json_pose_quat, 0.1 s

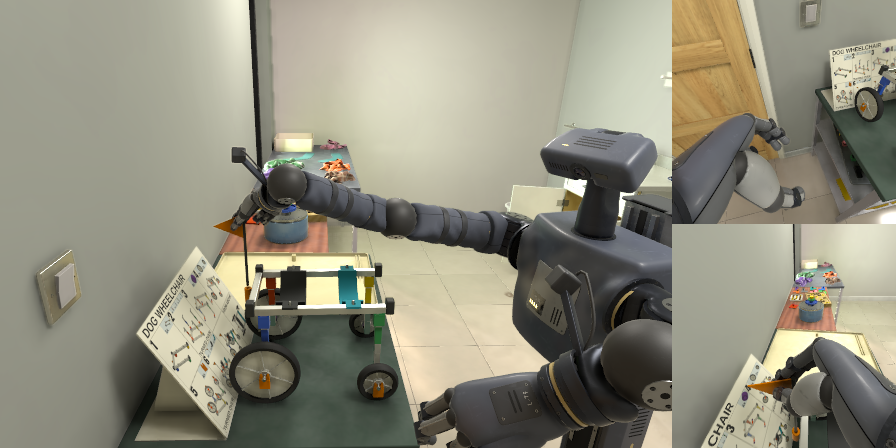R 750 -251 1184, 61 -27 -75, -32 -94 8, 0, tips 15 41 124, 24 51 125, 6 52 125, -10 43 56, -22 42 50. L 511 330 1126, -5 -50 -87, -100 9 0, 59, tips 15 -10 125, 24 -83 125, 7 -83 125, -10 -40 66, -21 -39 59. Base. Camera 748 685 1523, -22 -91 -35, -97 23 1
{"right": {"position": [0.750, -0.251, 1.184], "rotation": [0.095, 0.925, -0.136, 0.342], "gripper": 0.000, "thumb": [0.015, 0.041, 0.124], "index": [0.024, 0.051, 0.125], "middle": [0.006, 0.052, 0.125], "ring": [-0.010, 0.043, 0.056], "little": [-0.022, 0.042, 0.050]}, "left": {"position": [0.511, 0.330, 1.126], "rotation": [0.191, 0.653, -0.712, 0.173], "gripper": 0.059, "thumb": [0.015, -0.010, 0.125], "index": [0.024, -0.083, 0.125], "middle": [0.007, -0.083, 0.125], "ring": [-0.010, -0.040, 0.066], "little": [-0.021, -0.039, 0.059]}, "base": [0.000, 0.000, 0.000]}

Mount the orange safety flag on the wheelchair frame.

{"right": {"position": [0.750, -0.251, 1.182], "thumb": [0.022, 0.083, 0.097], "index": [0.016, 0.025, 0.110], "middle": [0.004, 0.032, 0.112]}, "left": {"middle": [0.006, -0.083, 0.126], "ring": [-0.010, -0.040, 0.065]}}
